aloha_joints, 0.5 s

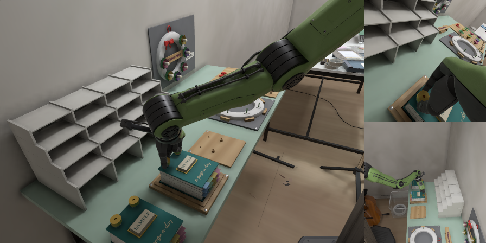R joints 26 33 53 -99 127, 428 -539 81, 12 -4 -99, -82 -57 -8, 10, tips 14 29 125, 15 63 125, 7 44 63, -10 43 56. Torso joints 846. Base. Camera 719 -131 518, -56 -64 -53, -73 68 -5
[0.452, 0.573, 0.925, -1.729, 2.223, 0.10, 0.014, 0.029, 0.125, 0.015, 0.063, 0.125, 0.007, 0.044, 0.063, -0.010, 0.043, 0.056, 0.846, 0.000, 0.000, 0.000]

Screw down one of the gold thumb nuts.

[0.357, 0.592, 1.066, -1.691, 2.080, 0.12, 0.014, 0.027, 0.125, 0.015, 0.065, 0.125, 0.007, 0.043, 0.063, -0.010, 0.042, 0.056, 0.846, 0.000, 0.000, 0.000]
